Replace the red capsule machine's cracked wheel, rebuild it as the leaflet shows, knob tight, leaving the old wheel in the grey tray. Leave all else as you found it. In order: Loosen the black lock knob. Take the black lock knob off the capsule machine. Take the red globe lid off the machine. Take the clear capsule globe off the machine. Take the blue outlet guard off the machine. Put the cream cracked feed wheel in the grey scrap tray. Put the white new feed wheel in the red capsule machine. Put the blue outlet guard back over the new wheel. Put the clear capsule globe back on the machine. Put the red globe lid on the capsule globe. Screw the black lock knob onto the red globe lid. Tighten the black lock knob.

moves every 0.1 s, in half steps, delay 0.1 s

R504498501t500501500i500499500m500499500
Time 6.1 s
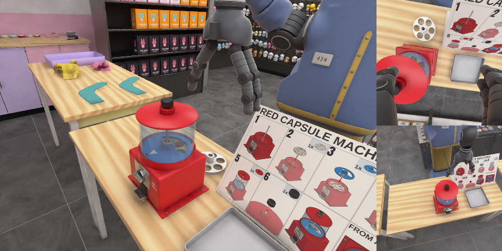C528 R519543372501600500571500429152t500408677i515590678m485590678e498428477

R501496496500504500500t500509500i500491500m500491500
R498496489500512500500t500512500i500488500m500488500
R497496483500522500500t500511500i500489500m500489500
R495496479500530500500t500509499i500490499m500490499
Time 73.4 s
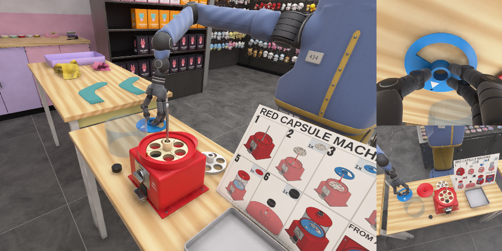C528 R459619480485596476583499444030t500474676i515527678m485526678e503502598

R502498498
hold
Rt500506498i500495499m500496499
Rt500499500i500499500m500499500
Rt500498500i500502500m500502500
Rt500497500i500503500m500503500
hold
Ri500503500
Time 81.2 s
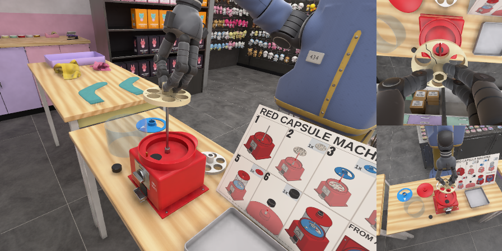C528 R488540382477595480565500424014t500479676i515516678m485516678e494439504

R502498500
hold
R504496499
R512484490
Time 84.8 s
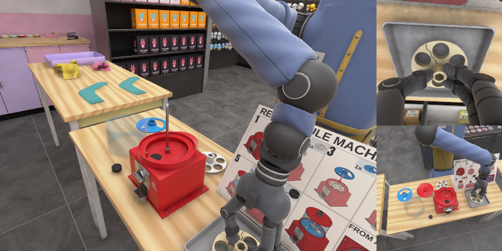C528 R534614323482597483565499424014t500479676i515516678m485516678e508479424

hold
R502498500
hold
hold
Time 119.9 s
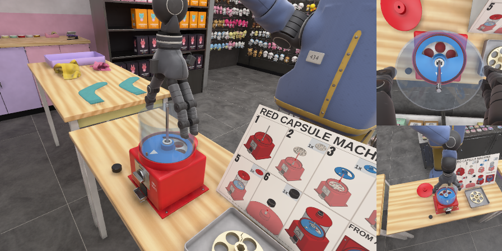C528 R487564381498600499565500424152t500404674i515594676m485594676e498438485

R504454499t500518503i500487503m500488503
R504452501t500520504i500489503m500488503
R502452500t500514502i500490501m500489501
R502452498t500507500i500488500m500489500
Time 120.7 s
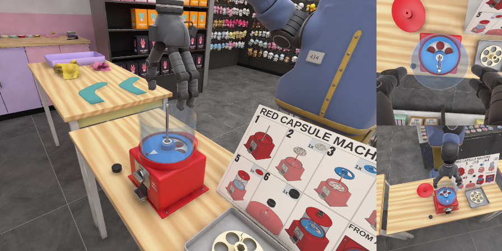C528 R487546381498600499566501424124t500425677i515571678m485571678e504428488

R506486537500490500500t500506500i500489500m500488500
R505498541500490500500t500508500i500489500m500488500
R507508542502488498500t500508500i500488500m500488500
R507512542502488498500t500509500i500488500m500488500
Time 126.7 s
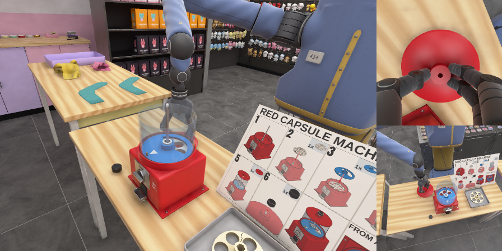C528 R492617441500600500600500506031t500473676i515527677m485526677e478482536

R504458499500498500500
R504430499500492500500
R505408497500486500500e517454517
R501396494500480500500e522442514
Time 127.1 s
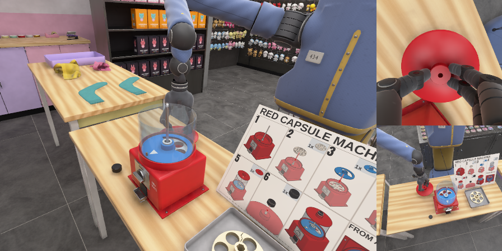C528 R493607441500600499600500510031t500473676i515527678m485526677e480478538

R502390490502478500500e523438510
R501390484502476500500e520444503
R502390478502476500500e518448499
R501392472500474500500e521444493
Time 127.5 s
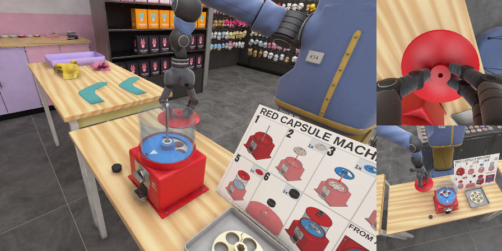C528 R492585438500600500596500526031t500473676i515527678m485526677e484465541

R499394467500474500500e523444485
R498396461502472500500e520446475
R499400453502472500500e520442465
R499406443500472500500e534420453
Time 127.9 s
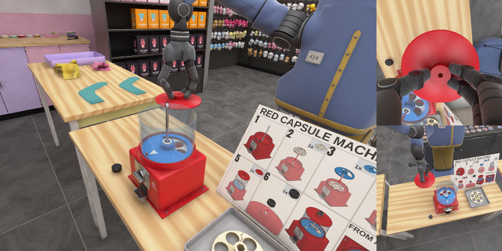C528 R492563431500600500589500545031t500473676i515527678m485526677e489453538

R498410439500472500500e537418445
R497416431500474500500e528438438
R494424422500474502500
R494436414500474502500
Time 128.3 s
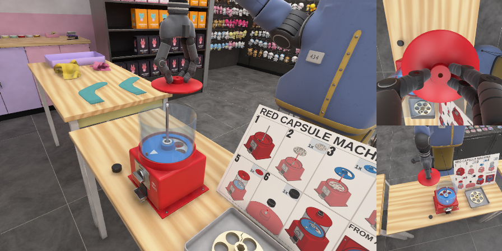C528 R491545417501600500579500562031t500473676i515527678m485526677e496437526

R493444408500474500500
R494460402500474500500
R494474398500476502500e516484401
R494496402500478502500e514494403
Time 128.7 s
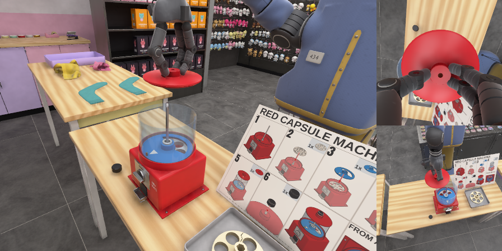C528 R488536397501600500565499576031t500473676i515527678m485526677e500430508

R495512408500480502500e507508410
R496528437498486502500e496518439
R499532469498490502500
R501520492
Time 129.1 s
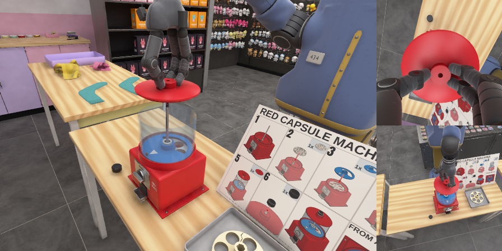C528 R487540381500600500555500583031t500473676i515527678m485526677e502430489

hold
hold
hold
R504508499
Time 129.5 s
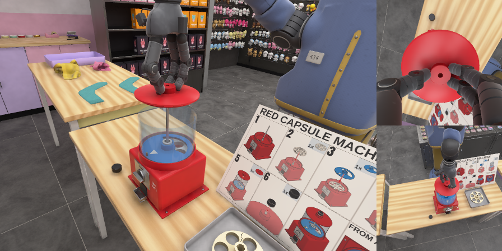C528 R487542380500600500554501584031t500473676i515527678m485526677e502431488

R502518498502500500500
R502526498
R502530498
R504532501
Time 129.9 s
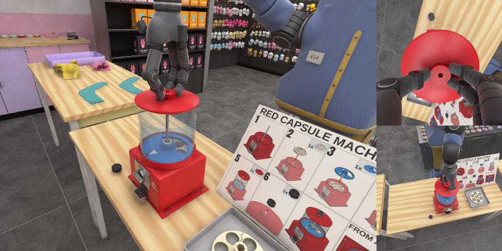C528 R487546380500600501554500584031t500473676i515527678m485526677e501433487

R504530501
R504526501
R502520498
R502516498
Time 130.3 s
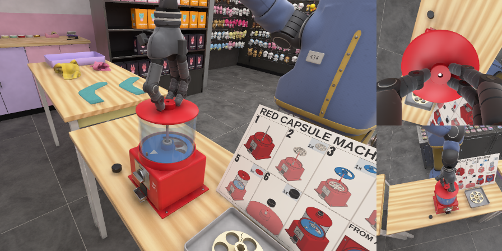C528 R487553380500600500554500584031t500473676i515527678m485526677e498437486

R502514498
R504508501
R504502501
hold
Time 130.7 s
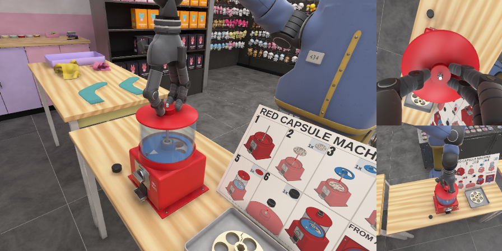C528 R487556380500600500554500584031t500473676i515527678m485526677e497439486

hold
Rt500506499i500494499m500495499
Rt500499500i500499500m500499500
Rt500498500i500501500m500502500
Rt500498500i500503500m500503500
Rt500499500
hold
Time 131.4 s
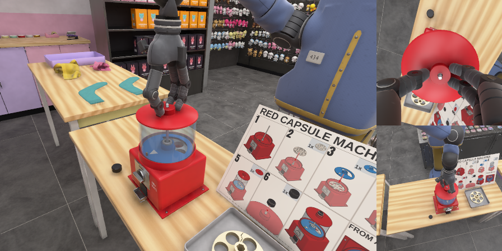C528 R487556380500600500554500584036t500470676i515529678m485529678e497439486

hold
Ri500501500
R502486498t500497500i500504500m500503500
R502464500
R502442500t500497500e518472503
R500430502500496500500t500498500m500502500e524464504
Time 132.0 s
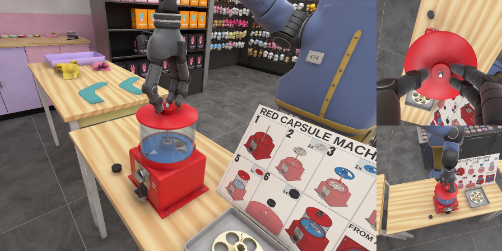C528 R487552380500600500554500584042t500467676i515533678m485532678e497437486

R483436505500492500500t500502500i500498500m500499500
R457456513500488500500t500505499i500496499m500496499
R434486522500484500500t500501500i500499500m500499500
R417514525500478500500
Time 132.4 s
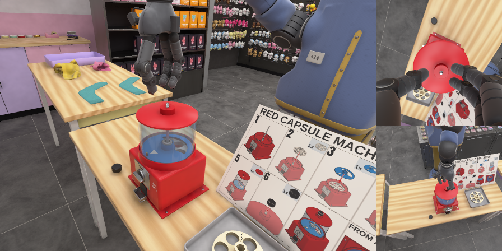C528 R480541382500600500548500588039t500469676i515531677m485530677e501431489

R411538526500474500500t500497501i500501501
R417554525502474502500m500501501
R425568522500472502500e477534494
R436576520500472502500e466554498
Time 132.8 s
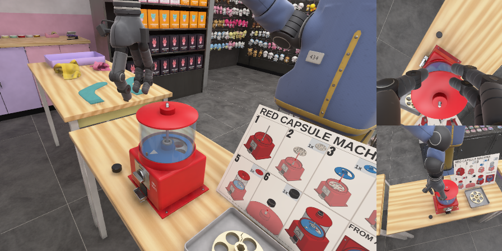C528 R462551388500600500531499595042t500467677i515532678m485531678e498435490

R444584519500472502500e457572501
R451592516500472502500e458576499
R458594511500470502500e457582501
R466598511500470502500e460582498
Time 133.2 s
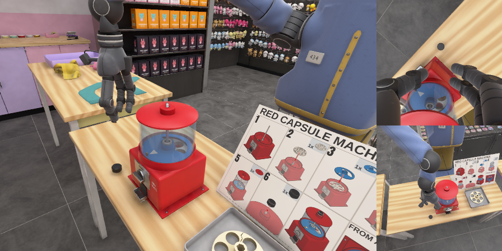C528 R450569391501600500510500599042t500467677i515532678m485532678e491447490

R474600508500472502500e462586496
R481602505500474502500e466586497
R485602504498476502500e470582495
R489598502498478502500e470590497
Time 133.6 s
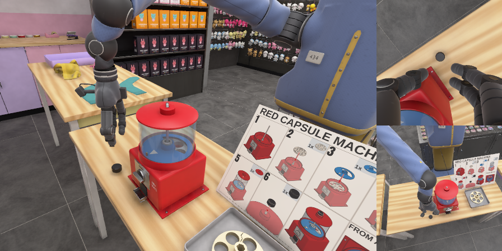C528 R444591393501600501490499600042t500467677i515532678m485532678e483464489

R495584503500480502500e476578496
R500564502500486500500
R502534498
R504512499500498502500
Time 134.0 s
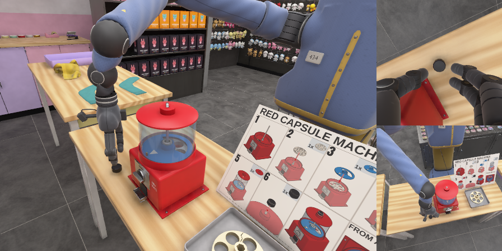C528 R442608394501600500478500597042t500467677i515532678m485532678e479478488

hold
hold
hold
R500514498
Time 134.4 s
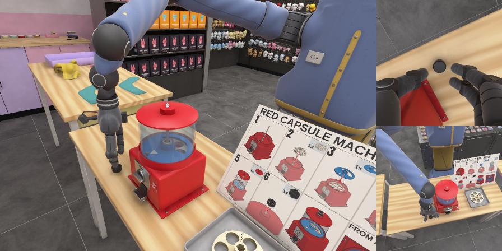C528 R443609394500600500477500597042t500467677i515532678m485532678e479479488

R500530498
R502542498
R502540498t500503500i500496500m500496500
R502532500t500504499i500496499m500497499
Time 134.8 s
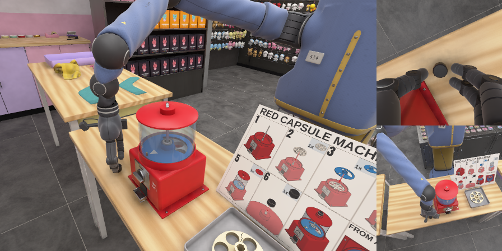C528 R442616393500600500477500597042t500467677i515532678m485532678e478482487

R502520500t500503500i500497500m500497500
R502508500t500505499i500496499m500496499
Rt500499500i500500501m500501500
Rt500499500i500500501m500500501
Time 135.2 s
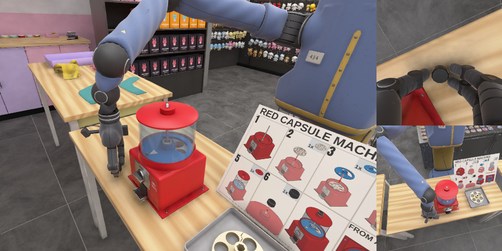C528 R442620393500600500477500597033t500472676i515527678m485527678e478486486

Rt500504500i500496500m500496500
Rt500504500i500494499
Ri500494500m500494500
Rt500504501i500495500m500495500
Rt500499500i500495500m500495500
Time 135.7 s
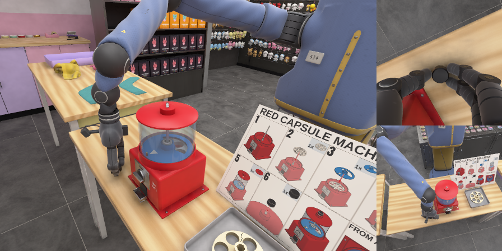C528 R442620393500600500477500597027t500474676i515524678m485524678e478486486

Rt500501500i500499500m500499500
Rt500505498i500495498m500496498
Rt500512496i500492497m500493497
Rt500516494i500489496m500490496
hold
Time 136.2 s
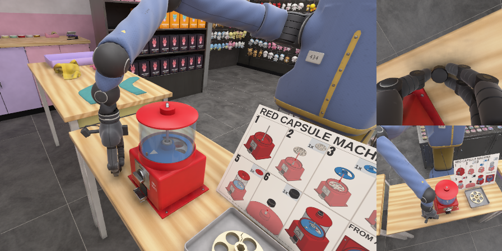C528 R442620393500600500477500597024t500475676i515521678m485521678e478486486

Rt500514495i500489496m500490497
hold
hold
R502478500
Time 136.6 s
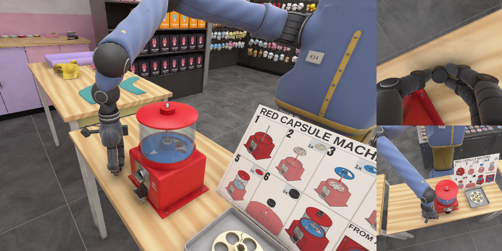C528 R442620393500600500477500597023t500476676i515521678m485521678e478486486

R502454500500498500500
R504424499500488500500
R506402499500478500500
R511390498500470500500e518432503
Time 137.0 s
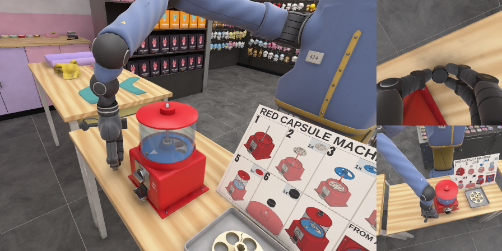C528 R442612393500600500474500597023t500476676i515521678m485521678e478481488

R513386496500466500500e522426500
R517388497502464500500
R519390497502462498500
R523392494502462498500
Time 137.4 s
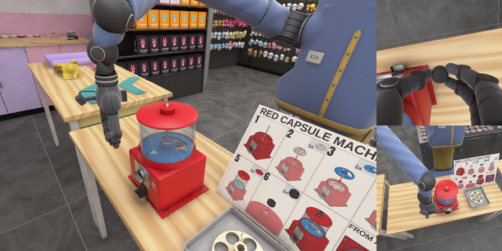C528 R444589393499600500452500588023t500476676i515521678m485521678e483465490

R528396492500462500500
R536400492500462500500
R540404490502462500500
R547408485502462500500
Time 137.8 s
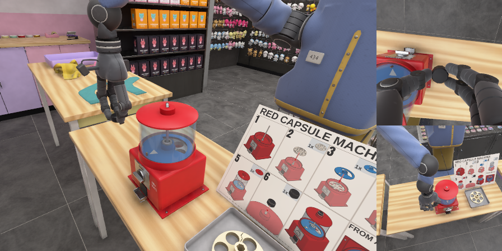C528 R449568392500600499429500571023t500476676i515521678m485521678e489451492

R555412483502462500500e536442488
R566416482502462498500e538442490
R574422480500462498500e536448490
R587438476500464500500
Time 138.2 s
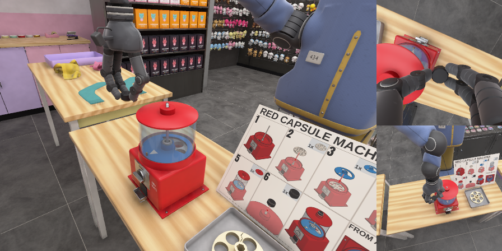C528 R460549388499600500412500548023t500476676i515521678m485521678e497437491

R596456473500464500500
R596486473502468498500
R587512474502472498500
R562532482500478498500
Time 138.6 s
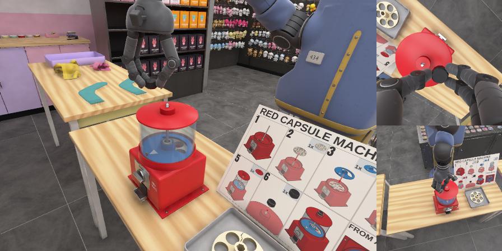C528 R479540383499600500403499524023t500476676i515521678m485521678e503429490

R534536491500484498500
R512522498
R504506499498498500500
hold
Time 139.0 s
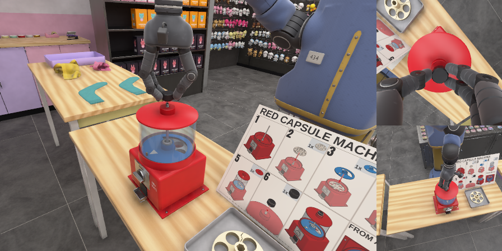C528 R487547381500600501401500512023t500476676i515521678m485521678e502431487

R504496501500500500500
R504498501
R502504498
R500510500
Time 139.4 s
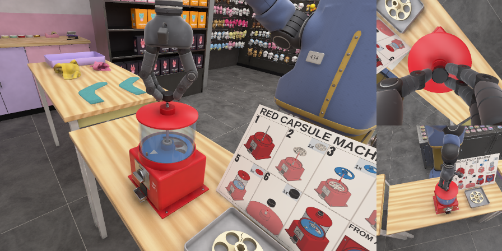C528 R488547381500600500401500512023t500476676i515521678m485521678e502431487

R502512500
R502512500
R504510499
R504510499
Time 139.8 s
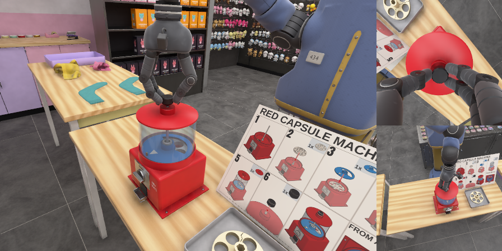C528 R487550381500600500401500512023t500476676i515521678m485521678e501432487

hold
hold
R502502500500542500500
R502502500500582498500e479528503
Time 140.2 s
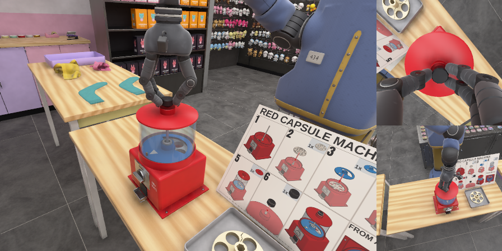C528 R487551381500600500401500512022t500476676i515521678m485521678e501433487

R502502500500600498500
R504502501500602500500
R504502501500602500500
R504502501500602500500e479532503
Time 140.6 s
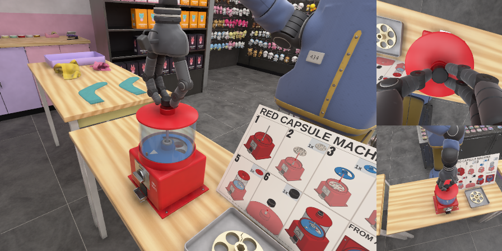C528 R487551381500600500429500570022t500476676i515521678m485521678e497438488

R504502501500604500500
R504502501500604500500
R504502501500604500500e482532501
R504502501500602500500
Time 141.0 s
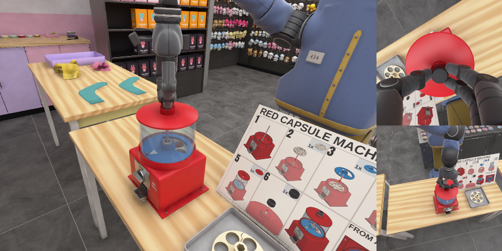C528 R487551381500600500495500600022t500476676i515520677m485521677e493444488

R506502501500604500500e486528502
R506502501498604500500
R504502501500602500500
R504502501500598498500e496508497
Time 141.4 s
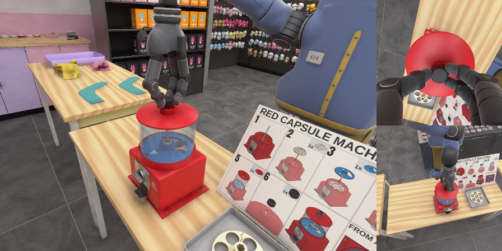C528 R487551381500600500564500577023t500475676i515520677m485520677e490449489

R506502501500596498500e505490497
R506502501500592500500
R506502501500590500500
R504502499500590500500e494512499
